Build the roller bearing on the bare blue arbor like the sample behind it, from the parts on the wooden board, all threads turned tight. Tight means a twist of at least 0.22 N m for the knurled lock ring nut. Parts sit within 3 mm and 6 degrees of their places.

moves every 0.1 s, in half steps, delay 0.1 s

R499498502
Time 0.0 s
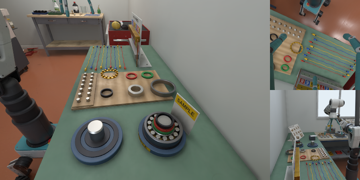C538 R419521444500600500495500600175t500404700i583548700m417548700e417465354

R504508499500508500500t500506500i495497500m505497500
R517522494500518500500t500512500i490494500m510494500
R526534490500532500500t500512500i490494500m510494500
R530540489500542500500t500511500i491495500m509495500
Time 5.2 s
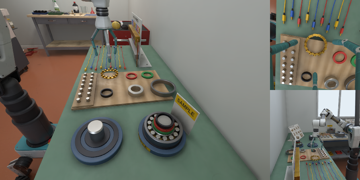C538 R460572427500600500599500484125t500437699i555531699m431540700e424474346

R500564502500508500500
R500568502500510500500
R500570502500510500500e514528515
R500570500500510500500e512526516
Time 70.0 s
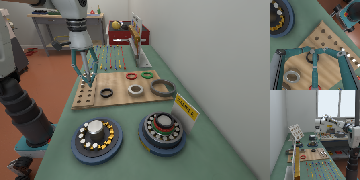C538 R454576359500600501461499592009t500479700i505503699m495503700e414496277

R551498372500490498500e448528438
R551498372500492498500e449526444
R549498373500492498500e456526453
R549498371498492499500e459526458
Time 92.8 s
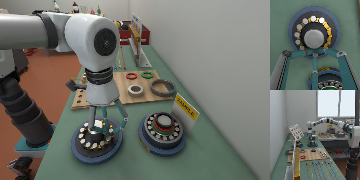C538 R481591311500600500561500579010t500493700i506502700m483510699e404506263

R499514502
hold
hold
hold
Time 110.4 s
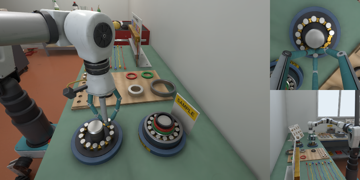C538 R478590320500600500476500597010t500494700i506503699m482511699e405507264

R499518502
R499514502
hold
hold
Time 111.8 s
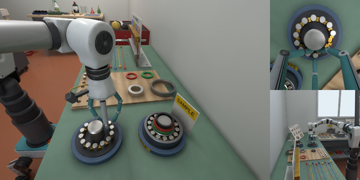C538 R478594320500600500476500597020t500489700i509506699m477514699e406509264

hold
R496466501
R494436508
R478424536500498500500e498468507
R455438570498496500500e505470513
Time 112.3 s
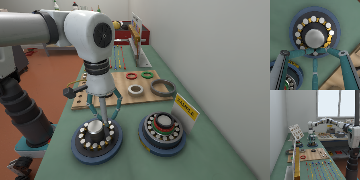C538 R478588320500600500476500597020t500489700i509506699m477514699e405508264

R438464601498492500500e516470523
R428482618498492500500
R423492626500490502500
R422498628500490502500
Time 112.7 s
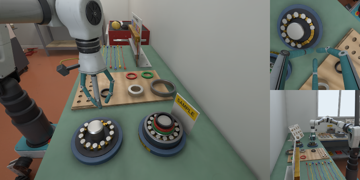C538 R469582336501600499472501596019t500489700i509506699m477514699e407503267

R422500628502490501500e538484546
R422498628502490500500e540478554
R422498628502490500500e542474562
R422496628500490500500
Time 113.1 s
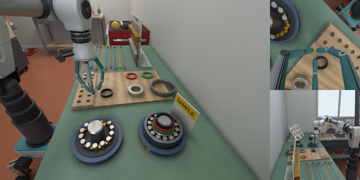C538 R456582356500600500467500594019t500489700i509506699m477514699e413499274

R422498628500490502500
R422498628500490502500
R419500626500490502500e547482592
R422500628502490500500e543478601
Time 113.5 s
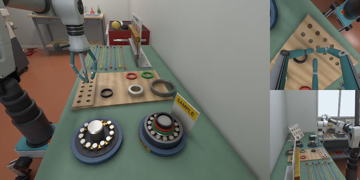C538 R444582377500600499461501592019t500489700i509506699m477514699e422495288

R421510626502490500500e542486605
R426524619502490500500e540498606
R439550597e538520590
R459570568500494502500e532534566
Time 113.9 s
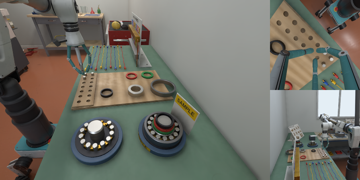C538 R432585397501600499456501590019t500489700i509506699m477514699e429492306

R476572537e524538539
R490560517
R495536505
hold
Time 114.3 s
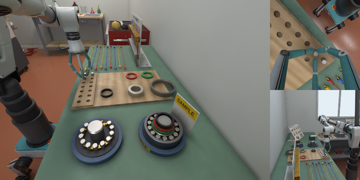C538 R428596403499600499455500589019t500489700i509506699m477514699e433497316

hold
hold
hold
Rt500504500i496498500m506496500
hold
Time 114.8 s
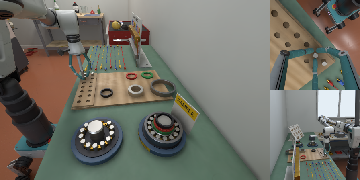C538 R428597403500600500455500589019t500489700i509506699m477514699e434498316

hold
Ri498499500
Ri497499500m503498500
Ri496498500m505497500
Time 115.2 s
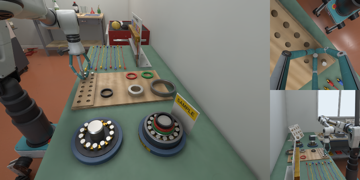C538 R428597403500600500455500589012t500493700i507504700m481511700e434498316

Ri495498499m506497499
Rt500501500i494498498m507497498
Rt500502499i494499497m507497497
Rt500503499i495500497m506498497
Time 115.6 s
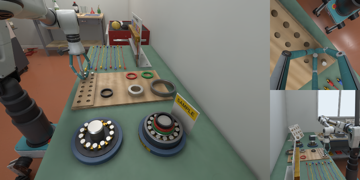C538 R428597403500600500455500589010t500493700i506503700m482510700e434498316

hold
hold
hold
R497478503
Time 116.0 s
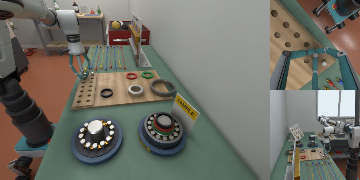C538 R428597403500600500455500589010t500494699i506503699m482511699e434498316

R500458500
R507432486500498498500
R520422464500496500500
R537434433500494500500e466474420
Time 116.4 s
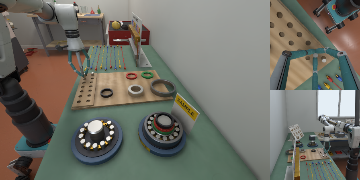C538 R429591402500600500454500589010t500494699i506503699m482511699e433496315

R554454407500492500500
R561478388500492500500
R566490381500490500500
R567496379500490500500
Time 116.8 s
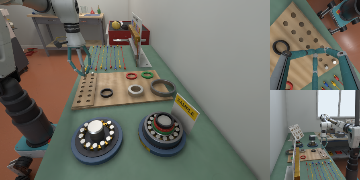C538 R437583387500600500450499587010t500494699i506503699m482511699e427493300

R567498379498490499500e451526401
R567498379498490499500e449524409
R567498379498490499500e447520416
R567498379498490500500
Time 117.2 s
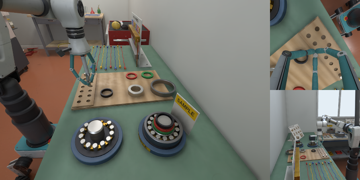C538 R449583367500600501445499584010t500494699i506503699m482511699e419497283

R569498378498490500500
R567498379498490499500
R567498379500490498500
R568498381500490498500e460522454
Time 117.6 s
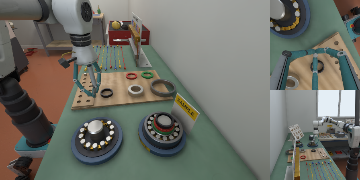C538 R460583347499600500441499580010t500494699i506503699m482511699e412502271

R566498381500490498500e464518461
R561508395498492499500
R550520410498494499500
R531530443
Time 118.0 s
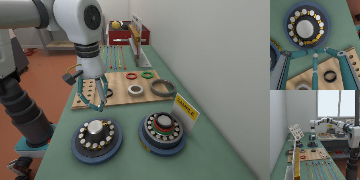C538 R471584328500600501437499577010t500494699i506503699m482511699e405505264

R515534470
R502524493
hold
hold
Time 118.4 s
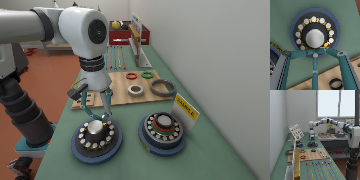C538 R474590322500600500436500577010t500494699i506503699m482511699e405508263

R499498502
R499498502
hold
R499502502
R498508500
R498516500
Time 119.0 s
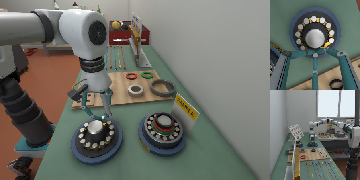C538 R474590322500600500436500577010t500494699i506503699m482511699e405509263

R498520500
R498518500
hold
hold
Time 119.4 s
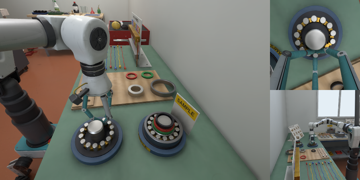C538 R474593322500600500436500577010t500494699i506503699m483511699e405510263

R497498503
hold
hold
Rt500494500i504502500m493504500
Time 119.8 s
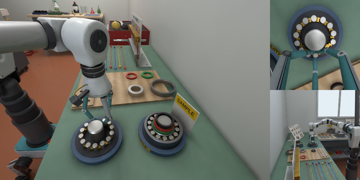C538 R474594322500600500436500577010t500494699i506503699m483511699e405510263

Rt500496499i505503500
Rt500496499i506504500m493504500
Rt500498500i502501500m498501500
Rt500499501i499500500m501499500
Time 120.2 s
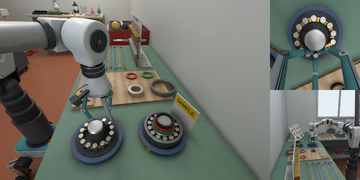C538 R474594322500600500436500577021t500490699i511506699m476515699e405510263

Rt500500501i498499500
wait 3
R499466502
R496436507e494476501
R485426539500498500500e503464512
